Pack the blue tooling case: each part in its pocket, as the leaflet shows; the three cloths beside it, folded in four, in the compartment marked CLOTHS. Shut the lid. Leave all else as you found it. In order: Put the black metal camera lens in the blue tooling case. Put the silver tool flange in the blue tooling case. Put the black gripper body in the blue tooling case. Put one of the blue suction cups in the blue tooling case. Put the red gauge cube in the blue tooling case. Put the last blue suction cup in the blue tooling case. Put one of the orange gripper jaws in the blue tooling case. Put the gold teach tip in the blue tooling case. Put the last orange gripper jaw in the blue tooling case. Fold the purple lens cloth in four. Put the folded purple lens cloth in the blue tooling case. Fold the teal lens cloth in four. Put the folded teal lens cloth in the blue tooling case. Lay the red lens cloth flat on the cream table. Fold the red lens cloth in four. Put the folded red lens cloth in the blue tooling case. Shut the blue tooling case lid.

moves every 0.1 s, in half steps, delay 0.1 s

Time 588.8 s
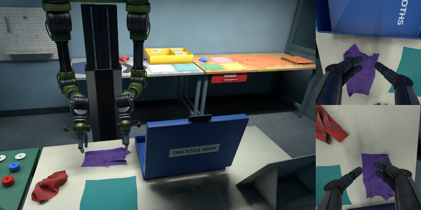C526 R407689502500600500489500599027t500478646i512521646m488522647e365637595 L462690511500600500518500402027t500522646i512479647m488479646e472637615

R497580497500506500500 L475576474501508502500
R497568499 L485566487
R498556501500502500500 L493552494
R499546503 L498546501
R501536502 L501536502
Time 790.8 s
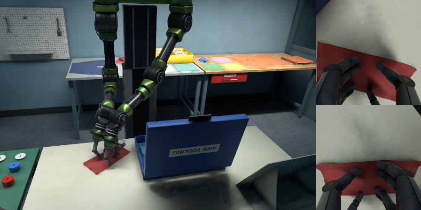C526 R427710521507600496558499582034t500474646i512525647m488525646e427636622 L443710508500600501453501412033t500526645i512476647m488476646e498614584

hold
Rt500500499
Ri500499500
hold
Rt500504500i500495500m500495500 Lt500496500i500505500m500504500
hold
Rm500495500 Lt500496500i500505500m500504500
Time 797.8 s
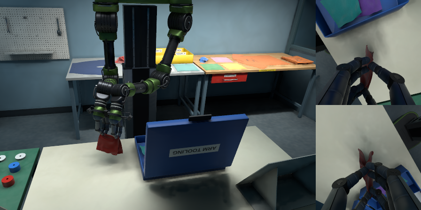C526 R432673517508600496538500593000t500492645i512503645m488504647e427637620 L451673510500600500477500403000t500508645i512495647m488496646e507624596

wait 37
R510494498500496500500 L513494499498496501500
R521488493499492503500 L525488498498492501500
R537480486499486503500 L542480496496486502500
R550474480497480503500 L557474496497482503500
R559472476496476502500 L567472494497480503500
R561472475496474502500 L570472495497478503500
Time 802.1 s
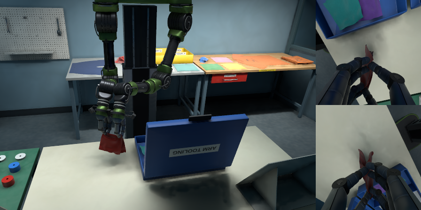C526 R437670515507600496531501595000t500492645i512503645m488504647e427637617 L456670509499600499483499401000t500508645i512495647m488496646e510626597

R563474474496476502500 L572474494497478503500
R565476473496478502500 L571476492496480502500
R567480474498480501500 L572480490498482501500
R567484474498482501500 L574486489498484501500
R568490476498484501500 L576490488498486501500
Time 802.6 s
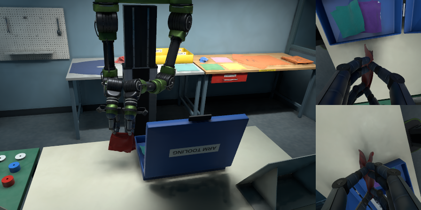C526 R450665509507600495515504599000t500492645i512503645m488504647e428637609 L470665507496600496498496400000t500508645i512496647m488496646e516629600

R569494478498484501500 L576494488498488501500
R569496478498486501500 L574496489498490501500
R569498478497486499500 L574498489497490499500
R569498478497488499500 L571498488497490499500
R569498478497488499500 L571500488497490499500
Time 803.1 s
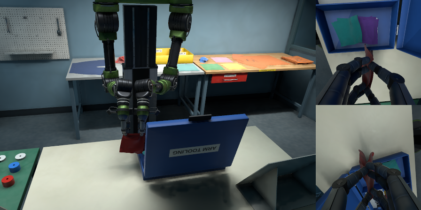C526 R465664504507600495503504600000t500492645i512503645m488504647e432637601 L485664504496600495507495400000t500508645i512496647m488496646e521630601

R569498478498488501500 L571500488500490500500
R569498478498488501500 L571498488500490500500
R571498477498488501500 L571498488498490501500
R570498475497488499500 L571498488497490499500
R569500478497488499500 L571500488497490499500
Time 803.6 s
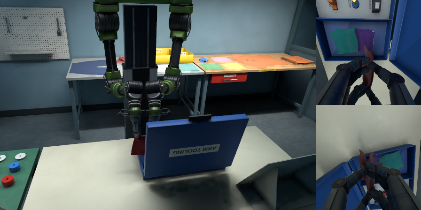C526 R479664499507600495494506600000t500492645i512503645m488504647e437635593 L500664501496600494514495401000t500508645i512496647m488496646e526631602

R569500478497488499500 L569500489497492499500
R565504478497488499500 L567504488498492501500
R560510478497490499500 L562510486498492501500
R545522478499492498500m500474485 L548522485
R529532481 L531532486499496498500
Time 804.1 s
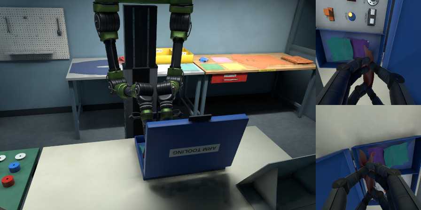C526 R494665494508600494485507599000t500492645i512503645m488504647e443633586 L514664498496600492520493402000t500508645i512496647m488497646e529632602

R514538483500498500500 L518540487
R505540487 L508540488
R501538488 L504538489
R500532491 L503532492
R499520494 L503522497
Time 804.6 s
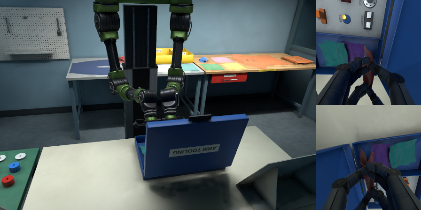C526 R498672491508600495483506598000t500492645i512503645m488504647e445632583 L518672495496600492522493403000t500508645i512496647m488497646e530631601

R498510496
hold
hold
hold
hold
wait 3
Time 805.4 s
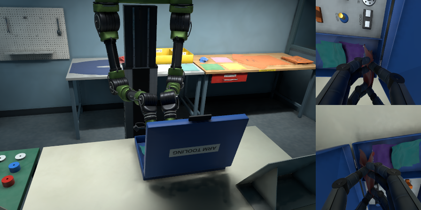C526 R498675490508600495483507598000t500492645i512503645m488504647e445632583 L518675494496600492522493403000t500508645i512496647m488497646e530631601

hold
hold
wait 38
R499504494 L504504494
R502508484 L506508484
R504512474 L508512474
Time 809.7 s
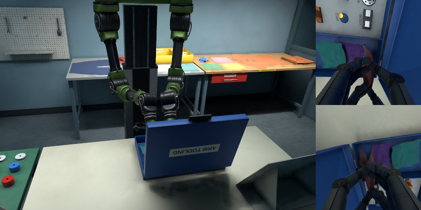C526 R498675490508600495483507598000t500492645i512503645m488504647e445632583 L518675494496600492522493403000t500508645i512496647m488497646e530631601

R504516470 L508516470
R505520472497500499500 L507520473
R503522477496500500500 L506524480497500499500
R501526488493500499500 L504526489496500500500
R497528499491500500500 L501528502493500499500
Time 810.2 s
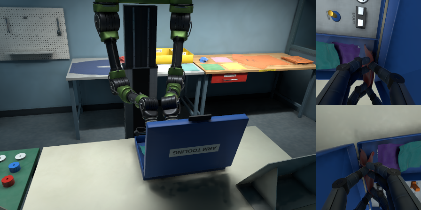C526 R500679484508600494483507598000t500492645i512503645m488504647e447630579 L519679488497600492522493403000t500508645i512496647m488497646e530629596

R494528516490500498500 L498526516490500498500
R491524528488500499500 L493524529488500497500
R490522535488500499500 L492522536488500497500
R489522540488500499500 L493524543488500497500
R489526540488500499500 L493526543490500498500
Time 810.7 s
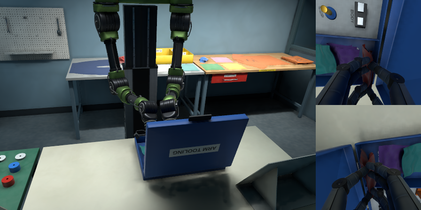C526 R499685487509599487483514598000t500492645i512503645m488504647e444632584 L519684491498599485522486403000t500508645i512496647m488497646e531632602

R488530538490500498500 L492530541490500498500
R488534538493500499500 L493532538492500497500
R488534538493502499500 L493534538493500499500
R490534537493502499500 L493534538493500499500
R488536538493500499500 L493536538493500499500
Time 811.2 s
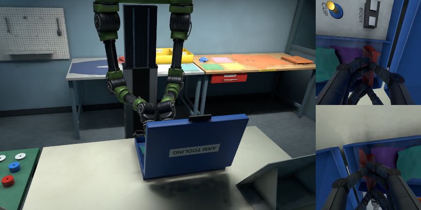C526 R497691494510598481483520596000t500492645i512503645m488504647e440635593 L517691499499598479521479405000t500508645i512496647m488497646e532635612

R488536536493500499500 L491536539493500499500
R490536537493500499500 L491536539493500499500
R490534537493500499500 L493534538493500499500
R490532535493500499500 L493532538495500498500
R490530535494500501500 L494530536495500498500
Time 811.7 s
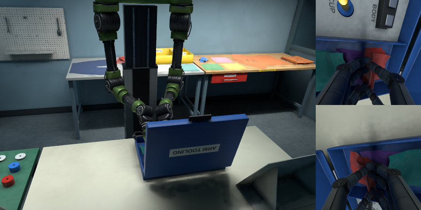C526 R496698502511596476484525595000t500492645i512503645m488504647e435637600 L515698506500596474521474406000t500508645i512496647m488497646e533636620

R491526533494500501500 L494526536
R492522530496500500500 L494522531496500500500
R492518526 L495518528
L497512519497500499500
hold
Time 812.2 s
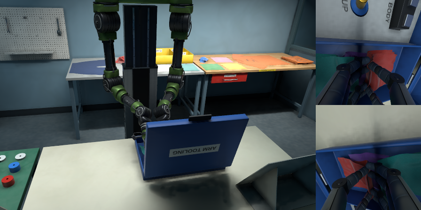C526 R494703508512596473484529594000t500492645i512503645m488504647e432637606 L514703512501596471521471407000t500508645i512496647m488497646e534637626

R497502503
hold
hold
hold
hold
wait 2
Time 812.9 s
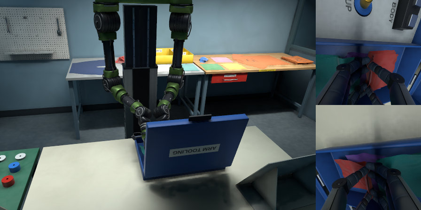C526 R494704509512596473484529594000t500492645i512503645m488504647e431637606 L514704513501595470521471407000t500508645i512496647m488497646e534637627

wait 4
R497498503t500529481i500481489 L501500506t500470481i500524486m500521488
R496498506t500520489i500490494m500484491 L500500509t500480488i500515492m500512493
R497498508t500502497i500505499m500502497 L499500512t500498497i500498498m500496499
R495500509t500490500i500514501m500513499 L499498512t500510500i500488500m500487501
R496500511t500488501i500515502m500514500 L498498510t500512501i500486500m500486501
R498498510t500488502m500512501 L497498508t500511502i500487501m500488501
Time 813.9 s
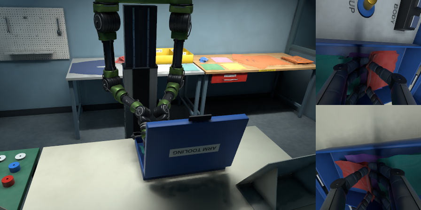C526 R493704510512596473484529594006t500488644i512511645m488511646e430637607 L514704515501595470521471407006t500513644i512490646m488489646e534637628

Rt500495501i500505501m500505501 Lt500504500i500494500m500495500
Rt500499500i500501500 Lt500501500i500499500m500499500
L499498503
hold
hold
Lt500499500
hold
R501498502
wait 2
R501490502t500491500i500509500m500509500 L501490502t500509500i500491500m500491500
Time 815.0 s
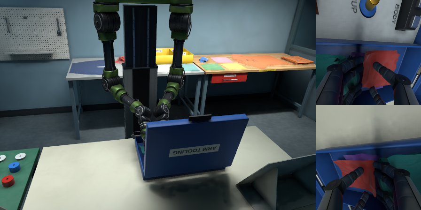C526 R493704511512596473484529594021t500481645i512518646m488518647e430637608 L513704515501595470521471407020t500519645i512482646m488482646e535637629

R499478503t500483500i500517500m500517500 L500478504503500501500t500518500i500483500m500483500
R498464505503500501500t500476500i500524500m500524500 L500464504t500524500i500476500m500476500
R498454505505500502500i500519500 L501456506505500502500t500519500i500481500m500481500
R495446504508500503500 L502448505509500500500
R491442504511500504500t500496500 L505442506512500501500t500504500
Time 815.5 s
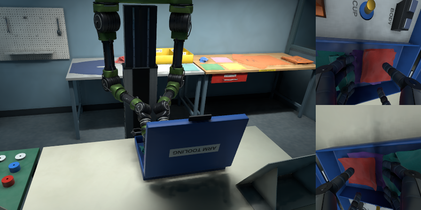C526 R493698511511596474483527595068t500457645i512541647m488541647e429637608 L514698516501596472521473406067t500543646i512459647m488459647e535637630

R486438502514498507500 L505436506515500500500
R481434502518496507500 L509432509520500500500
R479432503522496510500 L509430509522500501500
R477430503522496510500 L511430510524500500500
R480432505522496510500 L509432511524500500500
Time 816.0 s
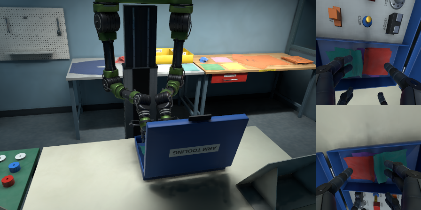C526 R489685512506599486481515597072t500455645i512544647m488544647e431637607 L515685518500599485522485404072t500545646i512456646m488456647e534637627

R479434503520496511500 L509436511524500500500
R482446504517496510500 L508446508520500500500
R486458504512498508500 L505460506515500500500
R493476503 L502476505
hold
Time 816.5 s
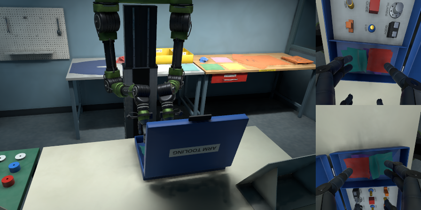C526 R486673513500600499478501598072t500455645i512544646m488544647e434637601 L517673520500600499522499402072t500545646i512456646m488456647e533636620

R499496503503500501500
hold
hold
hold
hold
R495498502500502500500 L504488498t500496500i500504500m500504500
